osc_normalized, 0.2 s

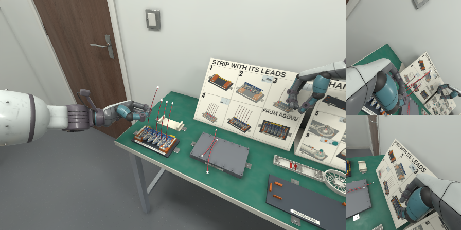R 765 -381 198, -24 19 -95, 94 31 -17, 15, tips 21 40 153, 30 75 154, 6 75 154. L 727 140 147, -14 -98 -10, -95 11 28, 0, tips 24 -50 133, 28 -65 134, 9 -56 79. Base. Camera 242 8 532, 79 8 -61, 10 -100 0

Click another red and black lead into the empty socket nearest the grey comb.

[0.000, 0.000, 0.000, 0.000, 0.000, 0.000, 0.76, 0.000, 0.000, 0.000, 0.000, 0.000, 0.000, 0.000, 0.000, 0.000, 0.088, -0.013, -0.131, -0.112, 0.012, -0.061, 1.00, -0.003, 0.006, 0.005, -0.002, -0.007, 0.004, 0.000, -0.002, 0.011, 0.000, 0.000, 0.000]
